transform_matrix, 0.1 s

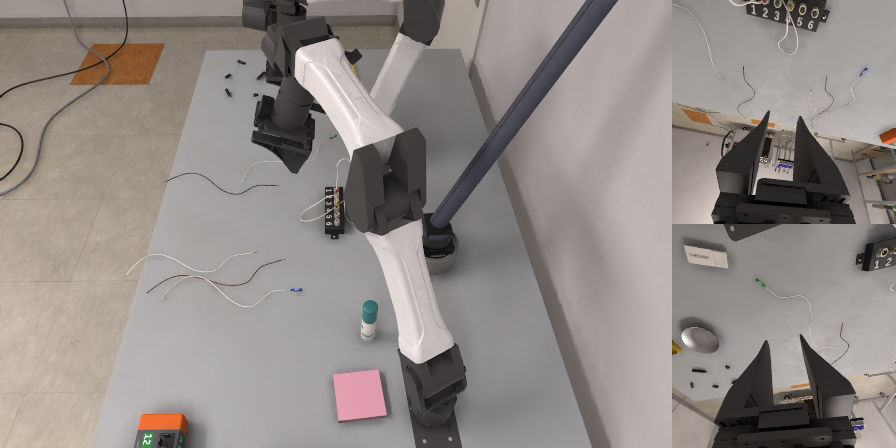R 214 -354 137, 8 3 -100, 7 100 4, 40. L 250 -99 180, 35 -8 -93, 8 99 -6, 36. Camera 236 588 796, -5 -65 -76, -100 8 0
right matrix: -0.994 0.070 0.084 0.214 0.072 0.997 0.030 -0.354 -0.082 0.036 -0.996 0.137; gripper: 0.040
left matrix: -0.931 0.082 0.354 0.250 0.055 0.995 -0.085 -0.099 -0.360 -0.059 -0.931 0.180; gripper: 0.036

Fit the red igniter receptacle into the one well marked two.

right matrix: -0.994 0.069 0.084 0.214 0.072 0.997 0.030 -0.354 -0.082 0.036 -0.996 0.137
left matrix: -0.932 0.081 0.354 0.250 0.056 0.995 -0.082 -0.098 -0.358 -0.057 -0.932 0.180
